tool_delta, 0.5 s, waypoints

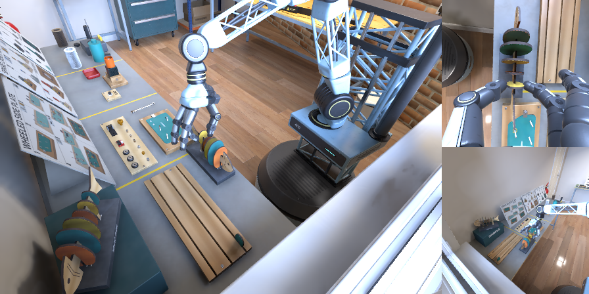R -51 565 627, 9 94 -32, -79 -13 -60, 32, tips 0 -29 175, 30 94 176, 0 26 178, -30 93 176. Camera 1439, 2 71 71, 100 -2 0

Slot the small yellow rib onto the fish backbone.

R496498512500500500485t500507498i500500500m500489497r500499501
